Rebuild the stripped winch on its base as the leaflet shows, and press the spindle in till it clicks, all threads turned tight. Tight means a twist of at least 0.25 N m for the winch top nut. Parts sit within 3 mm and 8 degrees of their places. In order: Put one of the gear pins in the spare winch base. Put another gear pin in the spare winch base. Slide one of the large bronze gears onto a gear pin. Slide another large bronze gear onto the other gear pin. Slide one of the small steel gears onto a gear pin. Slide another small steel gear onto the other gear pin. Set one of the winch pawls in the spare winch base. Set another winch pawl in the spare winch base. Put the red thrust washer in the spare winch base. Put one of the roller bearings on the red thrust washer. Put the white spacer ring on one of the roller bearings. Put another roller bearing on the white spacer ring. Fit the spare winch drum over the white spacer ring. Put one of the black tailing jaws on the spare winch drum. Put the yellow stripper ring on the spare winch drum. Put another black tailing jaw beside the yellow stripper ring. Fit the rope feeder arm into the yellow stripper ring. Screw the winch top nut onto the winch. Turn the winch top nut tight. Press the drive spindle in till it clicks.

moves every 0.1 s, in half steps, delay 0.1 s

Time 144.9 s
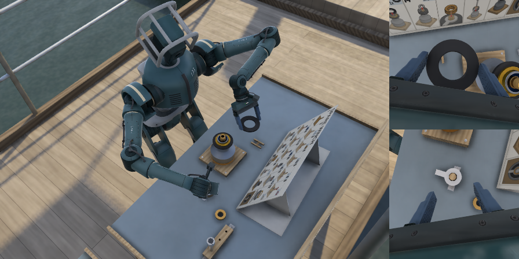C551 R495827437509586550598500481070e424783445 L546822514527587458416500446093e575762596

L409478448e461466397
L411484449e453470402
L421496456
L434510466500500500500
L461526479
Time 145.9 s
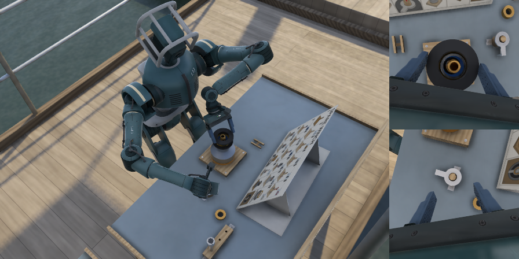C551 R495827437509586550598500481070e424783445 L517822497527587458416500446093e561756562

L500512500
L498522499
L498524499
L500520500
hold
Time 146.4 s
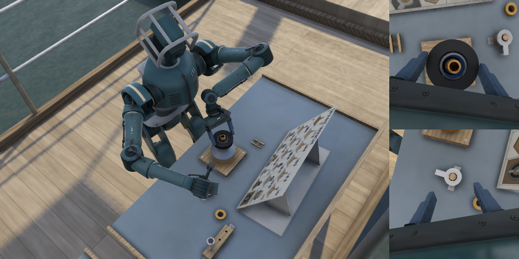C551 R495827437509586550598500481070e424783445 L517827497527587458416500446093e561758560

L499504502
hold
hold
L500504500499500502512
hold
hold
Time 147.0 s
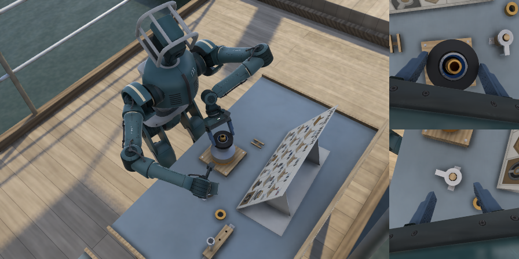C551 R495827437509586550598500481070e424783445 L517827497528586458416501446094e561758560

hold
hold
hold
L493480510
L488460519
L478446517500504500500e486466512
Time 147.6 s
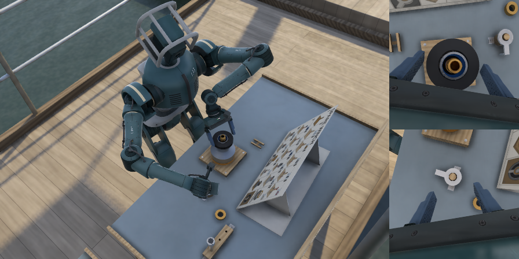C551 R495827437509586550598500481070e424783445 L516826498527586458416500446105e561758561

L468446504502508501473e480466502
L457460473502510501500e470478479
L451478442500510500500
L449500422500512500500
L450516409500514500500
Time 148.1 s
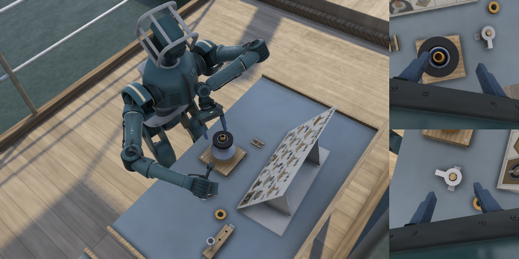C551 R495827437509586550598500481070e424783445 L507814494524587456412500452083e554751557

L458534404498514499500
L468550406498514499500
L478566414500514500500
L486576420499514502500
L496584427497514501500
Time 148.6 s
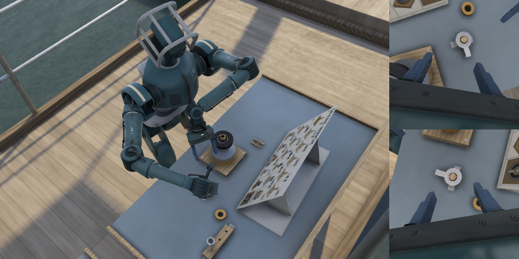C551 R495827437509586550598500481070e424783446 L496825469519587454407501463078e542761540

L504586434498514499500e478556469
L507576449498512499500
L509560463498508499500
L506534481
L502512494
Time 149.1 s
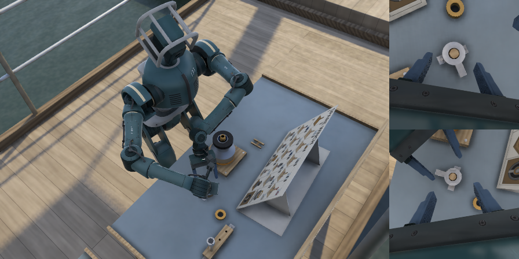C551 R495827437509586550598500481070e424783445 L497845453514587452404501474078e537776532

hold
hold
L505520489499500502500
L508540477499498502500
L506544476
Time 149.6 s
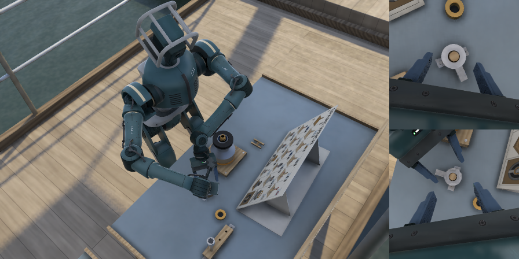C551 R495827437509586550598500481070e424783445 L497849452513587452403500474078e536778532

L504534480
L503518488
hold
hold
L500500500500500500468
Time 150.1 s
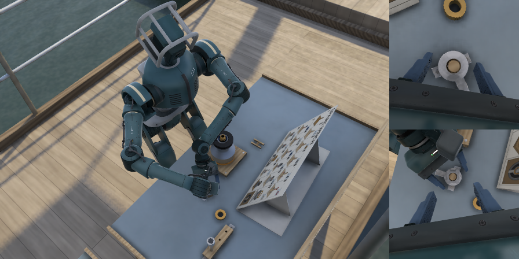C551 R495827437509586550598500481070e424783445 L499856447514587452404500473078e533784530

hold
hold
hold
hold
hold
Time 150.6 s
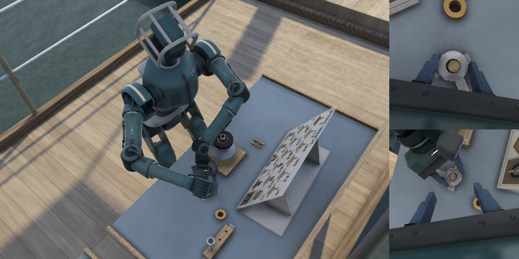C551 R495827437509586550598500481070e424783445 L499856447514587452404500473054e533784530

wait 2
L500482500
L501462503
L507440514
L511424531500498500500
L519418547
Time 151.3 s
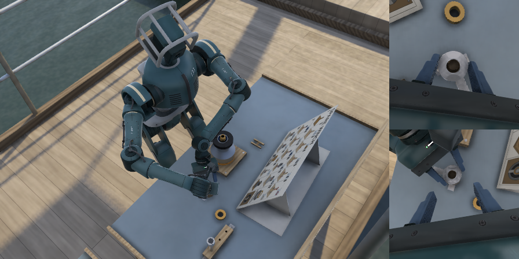C551 R495827437509586550598500481070e424783445 L499849449514587452404500473054e535779531

L524424562
L528430573e550440552
L529436580502498501500e549444558
L532440583e549450564
L533444586
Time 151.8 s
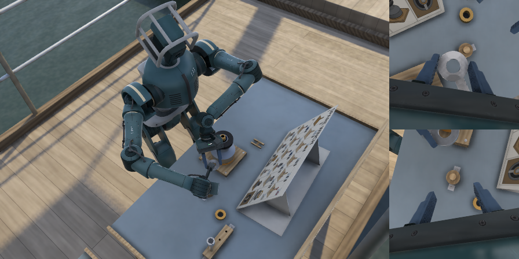C551 R495827437509586550598500481070e424783445 L505828466514586451404500472054e549764544

L534450588500498500500
L534454588
L533468586503498499500
L530484578
L520506554502498501500
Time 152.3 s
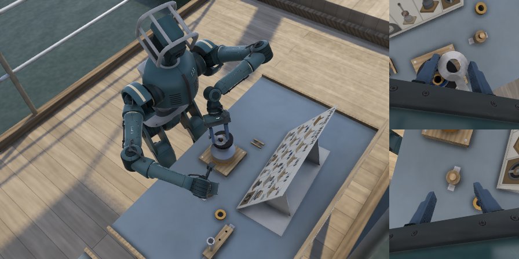C551 R495827437509586550598500481070e424783445 L514815489515586451404500471054e561755564

L510522528
L504520510
hold
hold
hold
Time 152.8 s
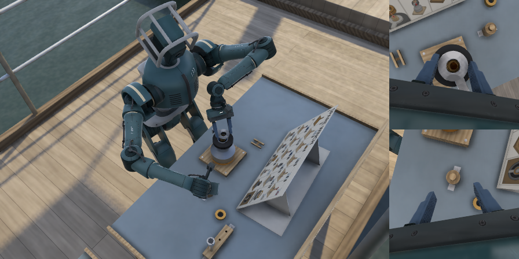C551 R495827437509586550598500481070e424783445 L517818497515587452405500470054e565756570

L498512499
L496522500500498500500
L496524500e496504490
L500522500e500502496
L500522500
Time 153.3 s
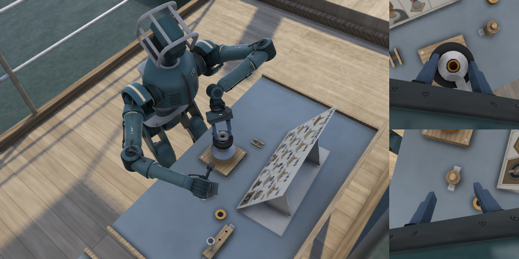C551 R495827437509586550598500481070e424783445 L516822497515587452405500469054e565757568

L500520500
hold
hold
hold
L500502500500500500511
hold
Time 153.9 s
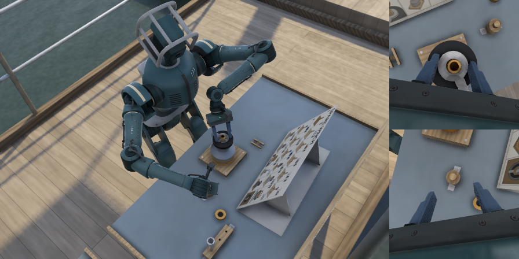C551 R495827437509586550598500481070e424783445 L516825497515586452405500469054e565758567

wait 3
L502502501
hold
hold
R508510492494488499500 L498486510
R513518484487478501500 L496470520
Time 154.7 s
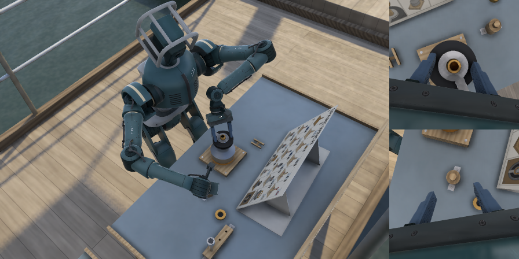C551 R495827437509586550598500481070e424783445 L516825497515586452405500469065e565758567

R517524481484472502500 L502464525
R518526479482470501500 L513466531
R518530477482468501500 L535472545
R518530479481468498500 L556478557
R519530482482468497500 L569484562e533516612
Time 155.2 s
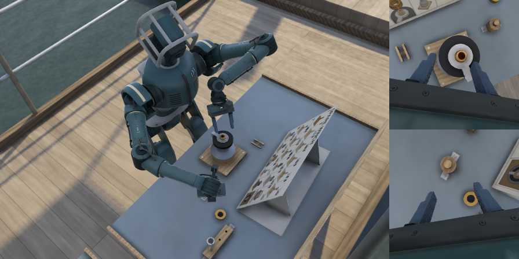C551 R500833432497593537600500507070e436784447 L519817505515586452405500469065e568755577

R517530481482468497500 L573488564e526524618
R518530479483468495500 L576492563e520534622
R518530479483468493500 L576494561e511538622
R517532481483468493500 L576494561500500500500
R514532482482470492500 L576496561
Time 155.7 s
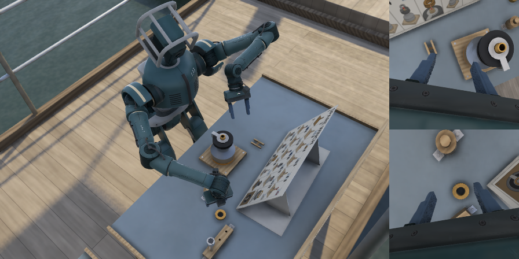C551 R505842426493598520593499537070e442785449 L539814523515586452405500470065e574763610

R514532482482470490500 L577500559503502499500
R513532484485468489500 L573502553503502497500
R509534489487470490500 L559508536
R506530492489476491500 L542512520
R504518495493486495500 L522510509
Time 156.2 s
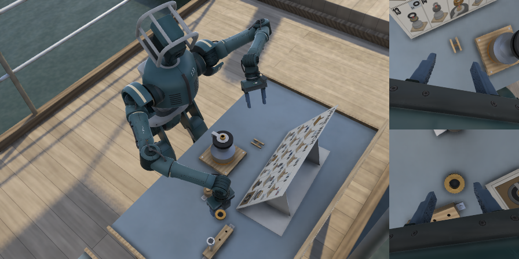C551 R508851422498600503578500563070e440788448 L559814537515587453404501471065e570776634

hold
hold
hold
hold
hold
L499498497
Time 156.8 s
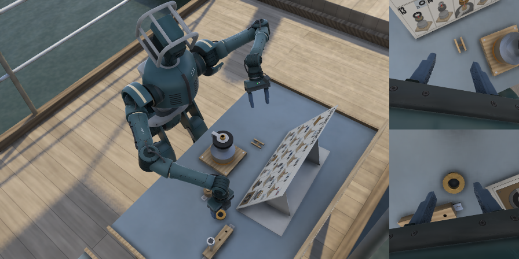C551 R509853422500600500574500567070e439789448 L562816539516587453404501470065e570778636

hold
hold
hold
R498524499
R498546499
R500550500
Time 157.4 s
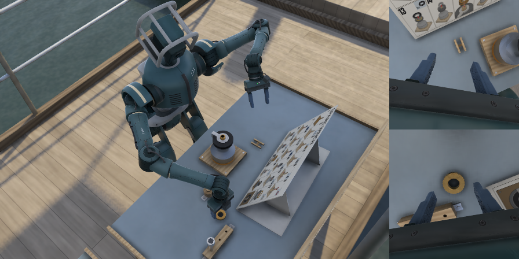C551 R508855421500600500574500567070e439790448 L561815538516587453404501470065e570778636

R500540500501500498500
R500522500
R500508500
hold
R500500500500500500468
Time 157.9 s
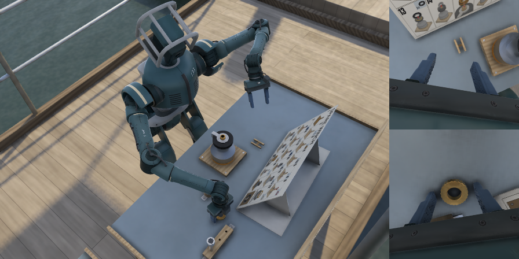C551 R508863421501600501574499567070e440794449 L561815538516587453404501470065e570778636

hold
hold
hold
hold
hold
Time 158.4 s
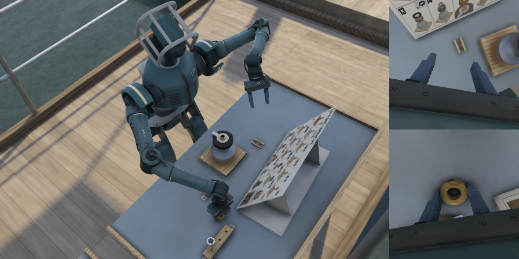C551 R508864421501600501574499567047e440794449 L561815538516587453404501470065e570778636

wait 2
R501484507500496500500
R502466516500492500500
R504448536500482500500
R504442558500474500500
R505438574500470500500
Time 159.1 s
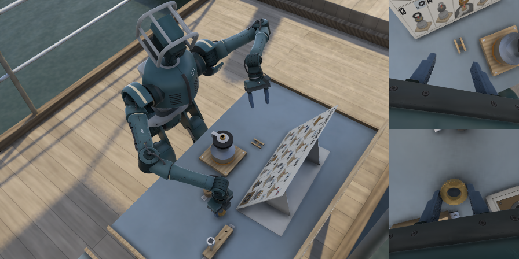C551 R509857425501600501569499572047e438791448 L561815538516587453404501470065e570778636

R505438580500468500500
R506440583502468501500
R505442585502468501500
R507444586502468501500e507464505
R507444586500468500500
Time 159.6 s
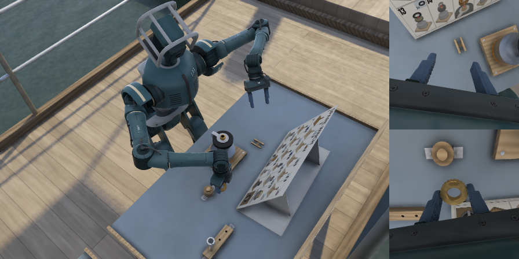C551 R510841447500600501545499590047e435783447 L561815538516587453404501470065e570778636

R507444586500468500500
R506444587502466501500
R506448587502466501500
R507450590500468500500
R507450590500468500500
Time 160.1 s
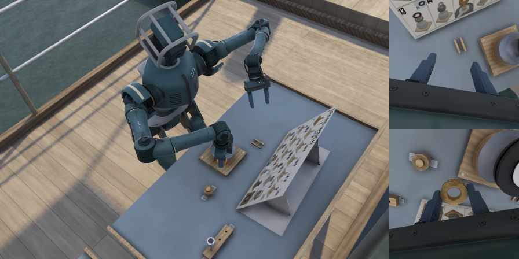C551 R511826471500600501514499599047e440774450 L561815538516587453404501470065e570778636

R505454589500468500500
R506466587502470501500
R507478581502472501500
R504498558500478500500
R502514531500486500500
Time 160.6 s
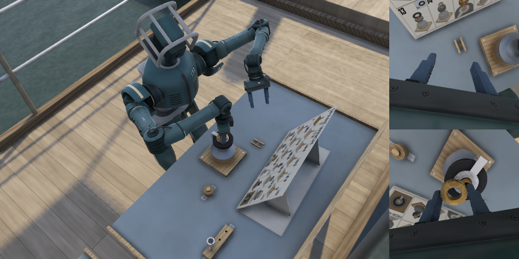C551 R513816495499600500485500599047e450768455 L561815538516587453404501470065e570778636

R502514512
hold
hold
hold
R500510500
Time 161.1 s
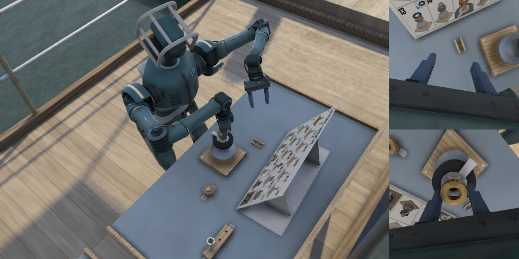C551 R513818499499600500479500598047e453769456 L561815538516587453404501470065e570778636

R500520500
R500522500e502502501
R500518500
R499514502
R500514500
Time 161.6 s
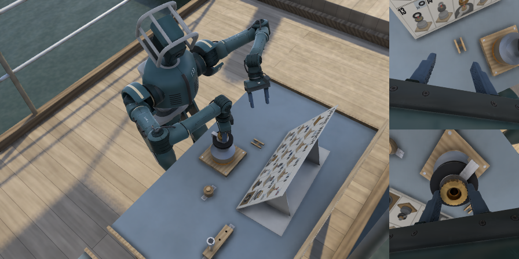C551 R514823499499600500479500598047e453770456 L561815538516587453404501470065e570778636

R500508500
hold
hold
R500506500500544500500
R500506500500588500500
R500506500500604500500
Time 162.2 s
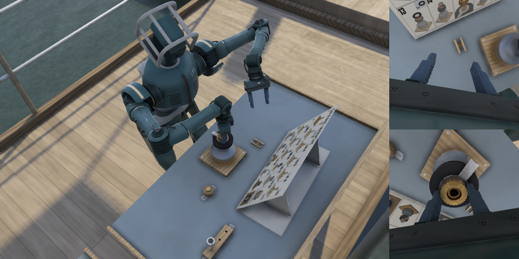C551 R514823499500600500492500600047e453770456 L561815538516587453404501470065e570778636

R499506502500606500500e498482504
R499506502500608500500
R499506502500608500500
R499506502500606500500e498482506
R499504502500606500500
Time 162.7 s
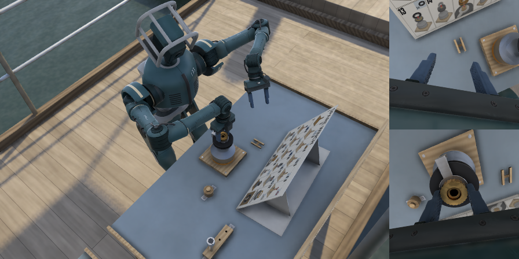C551 R514823499499600500579500561047e452766457 L561815538516587453404501470065e570778636

R501504503500606500500
R501504503500606500500e499478508
R501504503500608500500
R501504503500608500500
R501504503500606500500e500476511
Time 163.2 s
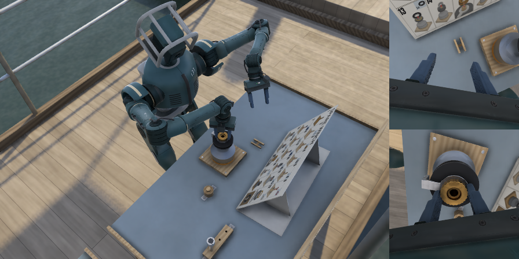C551 R513824499499600500594501467047e451760459 L561815538516587453404501470065e570778636

R501504503500606500500
R502504501500608500500
R502504501500608500500e500472515
R502504501500606500500
R502502501500606500500
